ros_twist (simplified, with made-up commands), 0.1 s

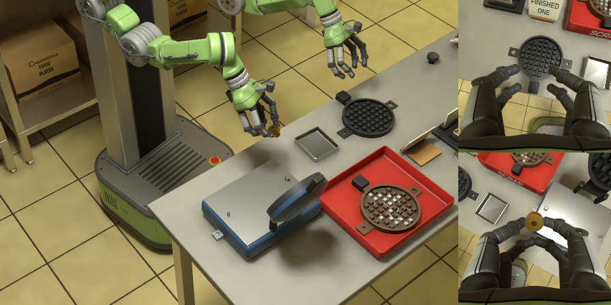R 599 -152 178, 51 14 -85, 32 -95 3, 22, tips 19 -19 146, 18 19 146, -18 6 142, -18 -5 142. L 599 242 136, 58 1 -81, 2 -100 0, 46, tips 18 31 146, 18 -32 146, -18 -31 146, -18 31 146. Base. Camera 1334 -1117 1390, -46 51 -73, 74 67 0

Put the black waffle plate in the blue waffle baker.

right_twist: {linear: {x: 0.000, y: 0.000, z: 0.000}, angular: {x: 0.00, y: 0.00, z: 0.00}}
right_gripper: {position: 0.007}
right_thumb: {thumb_x: 0.000, thumb_y: 0.000, thumb_z: 0.000}
right_index: {index_x: 0.000, index_y: 0.000, index_z: 0.000}
right_middle: {middle_x: 0.000, middle_y: 0.000, middle_z: 0.000}
right_ring: {ring_x: 0.000, ring_y: 0.000, ring_z: 0.000}
left_twist: {linear: {x: -0.011, y: 0.004, z: -0.135}, angular: {x: 0.07, y: 0.89, z: -0.28}}
left_gripper: {position: 0.046}
left_thumb: {thumb_x: 0.000, thumb_y: 0.000, thumb_z: 0.000}
left_index: {index_x: 0.000, index_y: 0.000, index_z: 0.000}
left_middle: {middle_x: 0.000, middle_y: 0.000, middle_z: 0.000}
left_ring: {ring_x: 0.000, ring_y: 0.000, ring_z: 0.000}
cmd_vel: {linear: {x: 0.000, y: 0.000}, angular: {z: 0.00}}
